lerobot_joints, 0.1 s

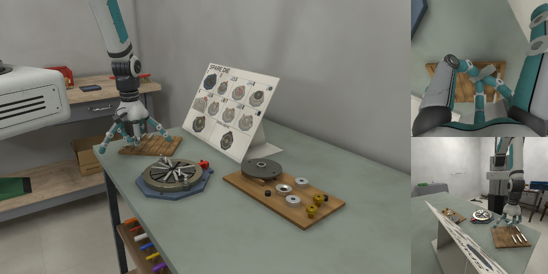R joints -20 53 103 0 24 -38, 536 172 37, 0 0 -100, 53 85 0, 15, tips 0 -15 132, 109 -35 132, 9 13 133, -9 13 132, -106 -34 135. Torso joints 856. Base. Camera -108 -552 433, 76 53 -37, 56 -83 -3
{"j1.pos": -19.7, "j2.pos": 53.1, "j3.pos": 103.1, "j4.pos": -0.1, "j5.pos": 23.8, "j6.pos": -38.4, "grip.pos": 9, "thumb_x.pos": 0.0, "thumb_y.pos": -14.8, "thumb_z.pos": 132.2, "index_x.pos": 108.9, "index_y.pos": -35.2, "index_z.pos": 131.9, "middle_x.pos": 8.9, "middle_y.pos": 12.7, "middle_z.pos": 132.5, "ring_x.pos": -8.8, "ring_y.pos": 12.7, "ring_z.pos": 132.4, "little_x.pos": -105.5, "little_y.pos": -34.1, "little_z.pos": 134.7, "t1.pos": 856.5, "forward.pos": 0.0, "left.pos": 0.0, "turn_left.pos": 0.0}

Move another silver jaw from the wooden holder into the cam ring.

{"j1.pos": -21.7, "j2.pos": 52.9, "j3.pos": 103.7, "j4.pos": 0.0, "j5.pos": 23.5, "j6.pos": -13.5, "grip.pos": 0, "thumb_x.pos": 0.0, "thumb_y.pos": -12.1, "thumb_z.pos": 130.6, "index_x.pos": 109.2, "index_y.pos": -35.3, "index_z.pos": 131.7, "middle_x.pos": 7.7, "middle_y.pos": 10.3, "middle_z.pos": 130.3, "ring_x.pos": -7.7, "ring_y.pos": 10.2, "ring_z.pos": 130.3, "little_x.pos": -105.7, "little_y.pos": -34.0, "little_z.pos": 134.6, "t1.pos": 856.5, "forward.pos": 0.0, "left.pos": 0.0, "turn_left.pos": 0.0}
